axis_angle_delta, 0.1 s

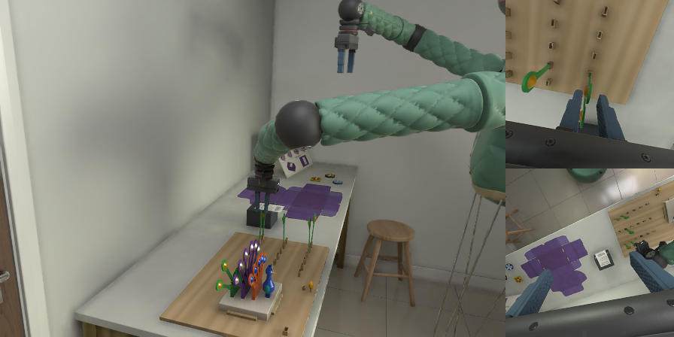R 633 -109 663, 0 0 -100, 0 100 0, 110. L 829 141 155, 3 1 -100, 98 19 3, 22. Camera 198 1366 688, 46 -84 -26, -87 -49 3

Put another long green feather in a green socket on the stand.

left position: 0.0 0.0 0.0; rotation: 0.89 -0.27 0.38 0.1; gripper: 0.0
